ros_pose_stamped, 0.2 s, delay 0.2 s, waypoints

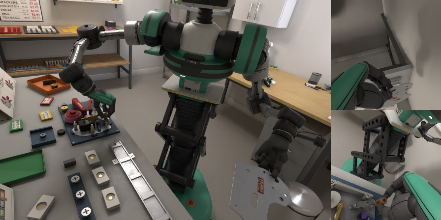R 336 -271 68, 0 -1 -100, -68 73 0, 2, tips 15 34 124, 16 59 125, 7 44 68, -10 41 60, -21 41 54. L 431 350 127, 98 -16 9, -6 19 98, 0, tips 15 -42 124, 24 -53 125, 7 -53 125, -10 -43 56, -22 -42 51. Base. Camera 916 179 537, -82 -27 -51, -37 92 10
right_pose: {position: {x: 0.3363, y: -0.2711, z: 0.0682}, orientation: {x: 0.368, y: -0.930, z: 0.003, w: 0.001}}
right_gripper: {position: 0.0018}
right_thumb: {thumb_x: 0.0153, thumb_y: 0.0342, thumb_z: 0.1241}
right_index: {index_x: 0.0158, index_y: 0.0585, index_z: 0.1250}
right_middle: {middle_x: 0.0068, middle_y: 0.0436, middle_z: 0.0676}
right_ring: {ring_x: -0.0100, ring_y: 0.0407, ring_z: 0.0602}
right_little: {little_x: -0.0211, little_y: 0.0409, little_z: 0.0541}
left_pose: {position: {x: 0.4311, y: 0.3495, z: 0.1266}, orientation: {x: 0.474, y: 0.481, z: 0.428, w: 0.601}}
left_gripper: {position: 0.0000}
left_thumb: {thumb_x: 0.0153, thumb_y: -0.0421, thumb_z: 0.1240}
left_index: {index_x: 0.0241, index_y: -0.0529, index_z: 0.1245}
left_middle: {middle_x: 0.0068, middle_y: -0.0532, middle_z: 0.1254}
left_ring: {ring_x: -0.0098, ring_y: -0.0433, ring_z: 0.0557}
left_little: {little_x: -0.0220, little_y: -0.0418, little_z: 0.0508}
base: {forward: 0.0000, left: 0.0000, turn_left: 0.000}

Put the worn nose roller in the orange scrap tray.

right_pose: {position: {x: 0.3142, y: -0.3232, z: 0.0882}, orientation: {x: 0.174, y: -0.985, z: 0.004, w: 0.001}}
right_gripper: {position: 0.0000}
right_thumb: {thumb_x: 0.0160, thumb_y: 0.0399, thumb_z: 0.1224}
right_index: {index_x: 0.0167, index_y: 0.0530, index_z: 0.1232}
right_middle: {middle_x: 0.0068, middle_y: 0.0445, middle_z: 0.0662}
right_ring: {ring_x: -0.0100, ring_y: 0.0413, ring_z: 0.0586}
right_little: {little_x: -0.0205, little_y: 0.0406, little_z: 0.0545}
left_pose: {position: {x: 0.4309, y: 0.3501, z: 0.1268}, orientation: {x: 0.475, y: 0.481, z: 0.426, w: 0.601}}
left_thumb: {thumb_x: 0.0206, thumb_y: -0.0841, thumb_z: 0.0970}
left_index: {index_x: 0.0184, index_y: -0.0327, index_z: 0.1136}
left_middle: {middle_x: 0.0038, middle_y: -0.0308, middle_z: 0.1110}
left_ring: {ring_x: -0.0099, ring_y: -0.0435, ring_z: 0.0556}
left_little: {little_x: -0.0217, little_y: -0.0419, little_z: 0.0508}
base: {forward: 0.0002, left: 0.0001, turn_left: 0.000}
